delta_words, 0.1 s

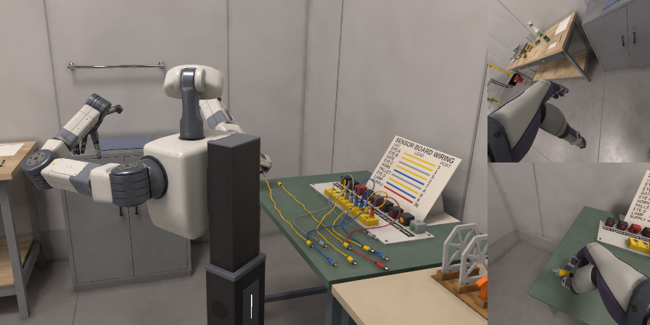R 81 634 1966, -14 87 47, 95 -2 32, 3, tips 16 35 124, 16 60 125, 7 44 65, -10 41 58, -21 41 52. L -591 431 1555, 0 100 0, 80 0 -59, 96, tips 15 12 123, 21 -106 124, 4 -106 125, -13 -107 122, -28 -104 102. Base. Camera 710, 0 29 96, 100 0 0

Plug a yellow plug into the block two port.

R right 25 up 34 near 18 tipnear 8 ccw 1 tipright 4 close 2t501507498i501494498m500501498r500500500l500501499 L right 0 B500500500
